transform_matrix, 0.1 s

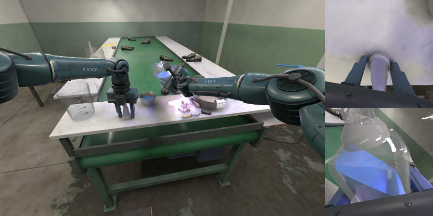R 775 29 130, 92 38 -14, 34 -54 77, 82. L 586 200 17, 1 0 -100, 4 -100 0, 46. Camera 118 7 375, 83 6 -56, 8 -100 0
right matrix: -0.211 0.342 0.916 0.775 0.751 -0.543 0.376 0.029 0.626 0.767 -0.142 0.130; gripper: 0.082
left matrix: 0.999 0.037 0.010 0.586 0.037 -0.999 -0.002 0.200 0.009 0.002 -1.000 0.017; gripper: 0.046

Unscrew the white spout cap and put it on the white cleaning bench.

right matrix: -0.215 0.338 0.916 0.775 0.753 -0.540 0.376 0.029 0.622 0.771 -0.138 0.132; gripper: 0.076
left matrix: 0.999 0.037 0.011 0.584 0.037 -0.999 -0.002 0.199 0.011 0.002 -1.000 0.017; gripper: 0.054
